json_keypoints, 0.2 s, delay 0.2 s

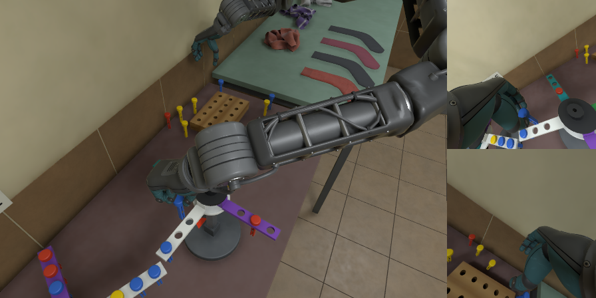R 282 -209 249, 0 0 -100, 57 -82 0, 60, tips 15 9 124, 21 84 125, 4 84 125, -12 85 122. L 603 362 323, -1 -1 -100, -64 77 0, 18, tips 15 -30 124, 24 -63 125, 6 -63 126, -11 -43 56. Base. Camera 669 667 797, -32 -59 -74, -89 46 2
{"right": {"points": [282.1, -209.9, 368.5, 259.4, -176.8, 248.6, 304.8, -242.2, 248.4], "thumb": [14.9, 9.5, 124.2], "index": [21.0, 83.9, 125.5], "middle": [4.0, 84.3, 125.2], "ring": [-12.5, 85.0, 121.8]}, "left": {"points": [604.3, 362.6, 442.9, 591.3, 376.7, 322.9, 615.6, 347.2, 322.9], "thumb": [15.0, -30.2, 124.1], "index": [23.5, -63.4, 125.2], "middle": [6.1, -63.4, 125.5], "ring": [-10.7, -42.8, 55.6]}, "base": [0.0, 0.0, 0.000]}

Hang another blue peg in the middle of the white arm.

{"right": {"points": [282.0, -210.1, 368.4, 259.2, -176.9, 248.6, 304.6, -242.3, 248.3], "thumb": [15.5, 9.1, 124.3], "index": [21.0, 83.8, 125.4], "middle": [4.0, 84.8, 124.9], "ring": [-12.5, 84.8, 121.8]}, "left": {"points": [621.6, 375.5, 415.8, 613.0, 384.3, 295.8, 629.4, 367.1, 295.7], "thumb": [15.8, -37.9, 122.1], "index": [22.9, -59.3, 124.2], "middle": [6.0, -59.1, 124.1], "ring": [-10.7, -42.9, 55.6]}}
